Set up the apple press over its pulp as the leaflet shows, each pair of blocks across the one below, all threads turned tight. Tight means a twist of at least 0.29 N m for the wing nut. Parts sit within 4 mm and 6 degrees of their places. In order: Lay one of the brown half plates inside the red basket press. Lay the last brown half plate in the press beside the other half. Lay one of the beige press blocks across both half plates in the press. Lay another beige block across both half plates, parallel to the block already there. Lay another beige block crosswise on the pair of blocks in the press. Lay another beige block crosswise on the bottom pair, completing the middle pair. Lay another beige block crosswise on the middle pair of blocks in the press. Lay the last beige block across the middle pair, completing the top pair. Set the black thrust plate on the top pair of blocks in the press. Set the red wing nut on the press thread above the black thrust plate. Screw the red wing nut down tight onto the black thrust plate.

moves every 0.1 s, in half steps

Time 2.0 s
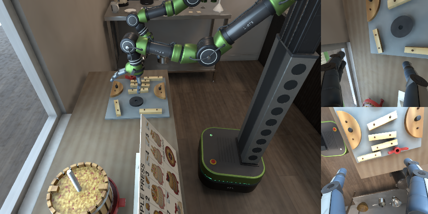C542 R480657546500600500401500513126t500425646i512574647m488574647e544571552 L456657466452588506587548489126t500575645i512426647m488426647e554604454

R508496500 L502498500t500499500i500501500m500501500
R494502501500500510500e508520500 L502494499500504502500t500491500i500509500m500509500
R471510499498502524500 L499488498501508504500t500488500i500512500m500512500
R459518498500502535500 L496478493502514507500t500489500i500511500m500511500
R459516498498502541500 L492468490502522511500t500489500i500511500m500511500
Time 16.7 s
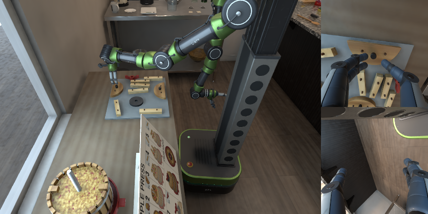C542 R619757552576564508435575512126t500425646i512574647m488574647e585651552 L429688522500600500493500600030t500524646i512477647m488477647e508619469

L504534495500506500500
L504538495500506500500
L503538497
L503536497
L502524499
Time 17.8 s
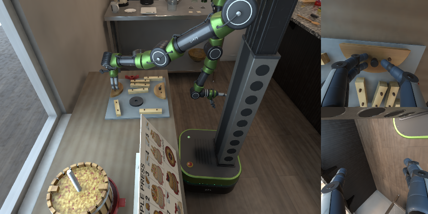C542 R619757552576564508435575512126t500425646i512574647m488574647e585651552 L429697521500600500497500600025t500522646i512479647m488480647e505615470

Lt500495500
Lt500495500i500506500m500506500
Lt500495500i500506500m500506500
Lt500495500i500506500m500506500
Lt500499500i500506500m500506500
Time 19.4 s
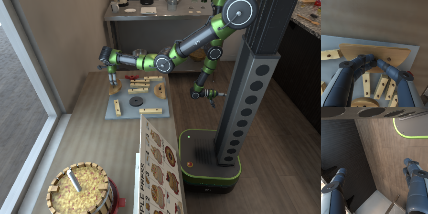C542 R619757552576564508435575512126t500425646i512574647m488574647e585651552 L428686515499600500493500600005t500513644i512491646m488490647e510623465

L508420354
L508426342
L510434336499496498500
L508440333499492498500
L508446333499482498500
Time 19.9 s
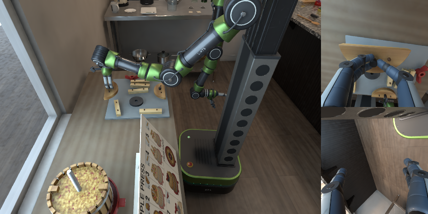C542 R619757552576564508435575512126t500425646i512574647m488574647e585651552 L430672486500600500491500600005t500513644i512491646m488490647e515631451

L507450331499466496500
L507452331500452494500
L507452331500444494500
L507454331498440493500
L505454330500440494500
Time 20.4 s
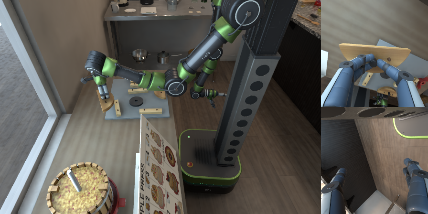C542 R619757552576564508435575512126t500425646i512574647m488574647e585651552 L431661447503600501460500591005t500513644i512491646m488490647e518633437

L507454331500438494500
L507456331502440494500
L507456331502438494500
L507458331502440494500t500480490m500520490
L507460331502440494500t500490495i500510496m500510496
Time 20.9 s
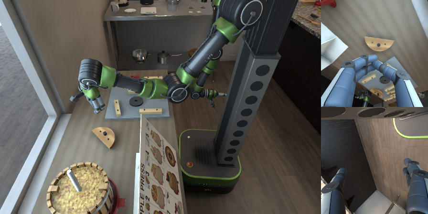C542 R619757552576564508435575512126t500425646i512574647m488574647e585651552 L432653415506600505427501568000t500502640i512497643m488498643e517630422

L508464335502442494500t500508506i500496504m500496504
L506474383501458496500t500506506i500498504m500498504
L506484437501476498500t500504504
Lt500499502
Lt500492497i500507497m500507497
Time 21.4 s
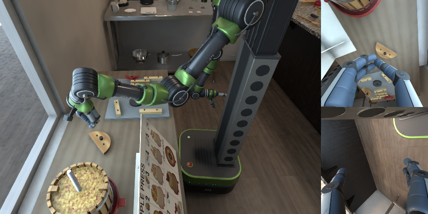C542 R619757552576564508435575512126t500425646i512574647m488574647e585651552 L433648389508599509409503542000t500508645i512495647m488495647e516626412

Lt500484491i500514493m500514493
L501498502t500487492i500511494m500511494
Lt500489494m500509495
Lt500493497i500507497m500506497
L509500513500502500500t500497498i500502498m500502498
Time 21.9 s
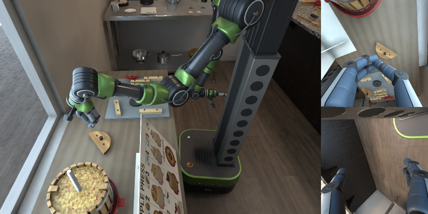C542 R619757552576564508435575512126t500425646i512574647m488574647e585651552 L433647389508599509409503541000t500504644i512498645m488498645e516626412

L520504531500504500500t500508500i500491500m500491500
L535512563499508502500t500518501i500486500m500486500
L550520590498512501500t500519502i500481502m500481502
L563524617498516501500t500514502i500484502m500484502
L572528634498520501500i500490501m500490501
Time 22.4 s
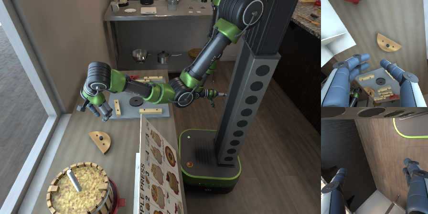C542 R619757552576564508435575512126t500425646i512574647m488574647e585651552 L441651405507600507413503548026t500523645i512479647m488479647e522634420

L577532646498522501500i500496500m500496500
L581534649499524504500
L582534650499524502500
L582534650499522502500
L582534650499522502500
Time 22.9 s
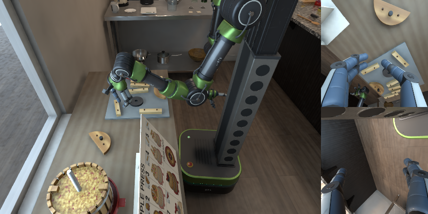C542 R619757552576564508435575512126t500425646i512574647m488574647e585651552 L458658437506600504422502562030t500524646i512477647m488477647e540645435

L582534650499522502500
L582536650499524502500
L582536650499524502500
L583538648499522504500
L581538647501522504500
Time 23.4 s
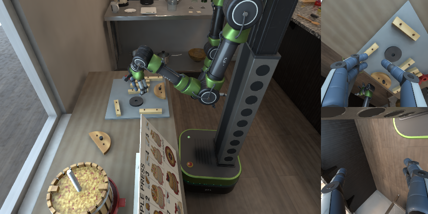C542 R619757552576564508435575512126t500425646i512574647m488574647e585651552 L474666468504600501433502574030t500524646i512477647m488477647e558650443

L581540647501522504500
L581544647501524502500
L580548645501524502500
L580552643501522502500
L574556635501522504500
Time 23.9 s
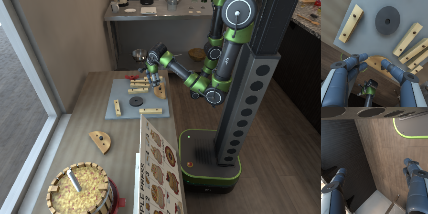C542 R619757552576564508435575512126t500425646i512574647m488574647e585651552 L491676499502600500446501584030t500524646i512477647m488477647e568651443

L568558623501520504500
L553558595501516502500
L538556568502512501500
L522542538
hold
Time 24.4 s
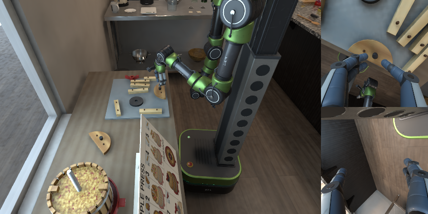C542 R619757552576564508435575512126t500425646i512574647m488574647e585651552 L500687516500600499455501589030t500524646i512477647m488477647e570651444

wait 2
L500500500
hold
L500502500
L500514500
L500526500
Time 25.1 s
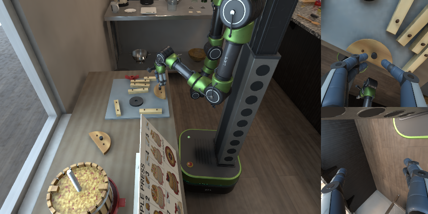C542 R619757552576564508435575512126t500425646i512574647m488574647e585651552 L500688516500600500455500589030t500524646i512477647m488477647e570651444

L501536498
L502538499
L502538499
L502532501
L502522501
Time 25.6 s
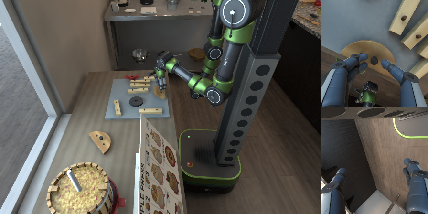C542 R619757552576564508435575512126t500425646i512574647m488574647e585651552 L500695516500600500455500589030t500524646i512477647m488477647e571651443

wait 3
L501498498
hold
hold
L498498499
hold
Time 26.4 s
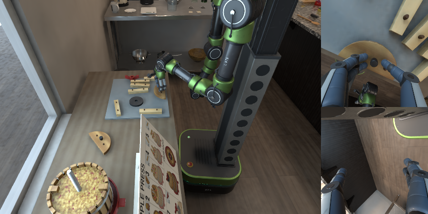C542 R619757552576564508435575512126t500425646i512574647m488574647e585651552 L500697516500600500455500589030t500524646i512477647m488477647e571651443

hold
hold
Lt500498500i500502500m500502500
Lt500495500i500505500m500505500
Lt500495500
Lt500495500i500505500m500505500
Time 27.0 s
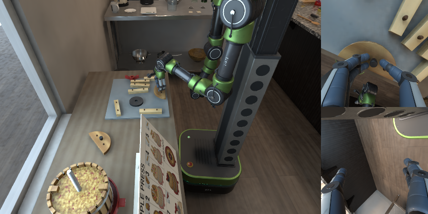C542 R619757552576564508435575512126t500425646i512574647m488574647e585651552 L499697516500600500455500589021t500520646i512481647m488481647e571651443

L502500499t500495500i500505500m500505500
Lt500495500i500505500m500505500
Lt500495500i500505500m500505500
Lt500495500i500505500m500505500
Lt500500499i500505500m500505500
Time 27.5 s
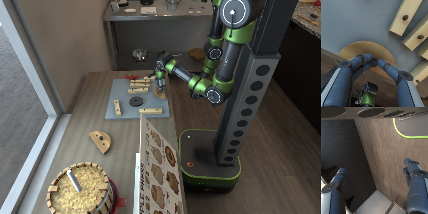C542 R619757552576564508435575512126t500425646i512574647m488574647e585651552 L500697516500600500455500589010t500514646i512488647m488486647e571651443

Lt500501500i500505500m500500499
Li500503499m500500499
Lt500491497i500504498m500506498
Lt500483493i500509496m500513496
Lt500481492i500510495m500514495
Li500510495m500514494
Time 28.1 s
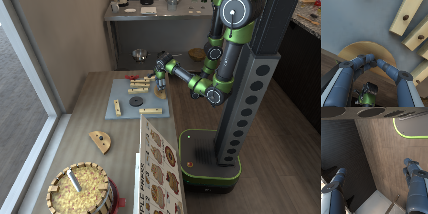C542 R619757552576564508435575512126t500425646i512574647m488574647e585651552 L500697516500600500455500589006t500512645i512492646m488487647e571651443

L501484498501502502500t500484493i500509496m500515494
L500464494
L492436471t500485493
L482412442
L472398412500498500500t500483492i500510496m500517493
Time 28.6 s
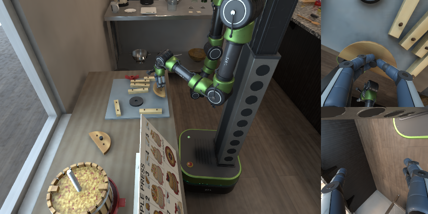C542 R619757552576564508435575512126t500425646i512574647m488574647e585651552 L499691514499600501456499590005t500512645i512492645m488487647e572651442

L464394389t500481491i500511495m500519492
L459398373498492499500t500479489i500513494m500521490
L455402363498486501500
L453406358498474501500
L453410357497464503500
